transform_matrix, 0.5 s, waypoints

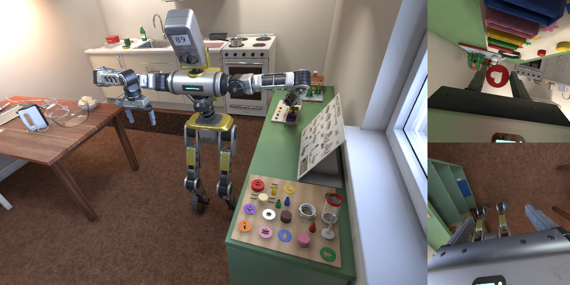R 372 -155 306, 0 0 -100, 0 -100 0, 110. L -351 495 93, -89 7 -45, -7 -100 -2, 50. Base. Camera 1132 511 831, -75 -31 -59, -32 94 -10
right matrix: 1.000 0.000 -0.001 0.372 0.000 -1.000 0.001 -0.155 -0.001 -0.001 -1.000 0.306; gripper: 0.110
left matrix: 0.449 -0.072 -0.891 -0.351 -0.016 -0.997 0.073 0.495 -0.893 -0.019 -0.449 0.093; gripper: 0.050
base: 0.000 0.000 0.000

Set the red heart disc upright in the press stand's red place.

right matrix: 1.000 0.000 -0.001 0.373 0.000 -1.000 0.001 -0.155 -0.001 -0.001 -1.000 0.306
left matrix: 0.437 -0.080 -0.896 -0.358 -0.034 -0.997 0.073 0.494 -0.899 -0.002 -0.438 0.091; gripper: 0.048
